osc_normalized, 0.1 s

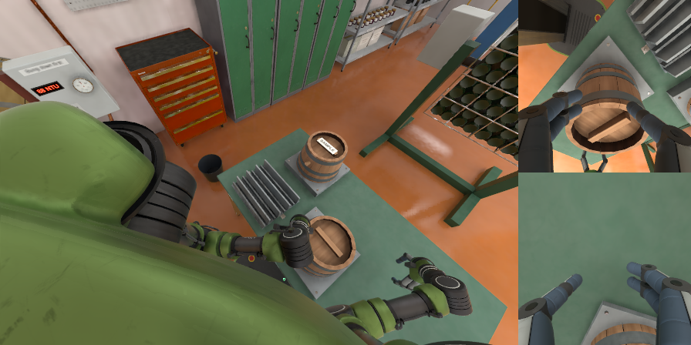R 393 -469 82, -1 0 -100, -100 -6 1, 62, tips 0 -40 145, 12 39 147, -12 39 147. L 274 -39 231, 8 -19 -98, 96 29 2, 62, tips 0 40 145, 12 -39 146, -12 -39 147. Base. Camera 90 32 919, 44 25 -86, 50 -87 0

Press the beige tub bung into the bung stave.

[0.000, 0.000, 0.000, 0.000, 0.000, 0.000, 0.01, 0.000, 0.000, 0.000, 0.000, 0.000, 0.000, 0.000, 0.000, 0.000, 0.000, 0.000, 0.000, 0.000, 0.000, 0.000, 0.01, 0.000, 0.000, 0.000, 0.000, 0.000, 0.000, 0.000, 0.000, 0.000, 0.000, 0.000, 0.000]
